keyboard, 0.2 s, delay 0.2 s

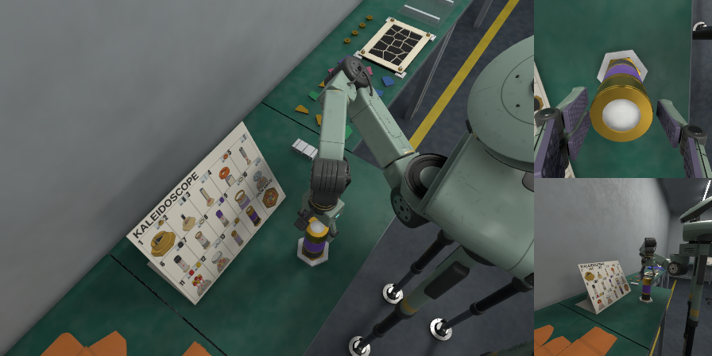R 105 922 419, 0 100 0, 70 0 -71, 69. Base. Camera 1088, -2 85 52, 100 3 0

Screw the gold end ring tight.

> x17
